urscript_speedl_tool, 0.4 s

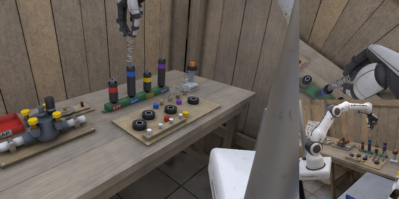R -81 111 938, 2 100 2, -70 0 72, 17, tips 21 47 177, 34 87 178, 9 84 178, -15 61 79, -32 59 72. Base. Camera 1218, 0 41 91, 100 -1 0

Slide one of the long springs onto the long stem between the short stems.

speedl(in_tool([-0.001, -0.001, -0.020, 0.00, 0.00, 0.00]), a=5)
rq_move(253)
set_thumb([0.000, 0.000, 0.000])
set_index([0.000, 0.000, 0.000])
set_middle([0.000, 0.000, 0.000])
set_ring([0.000, 0.000, 0.000])
set_little([0.000, 0.000, 0.000])
set_base([0.000, 0.000, 0.000])
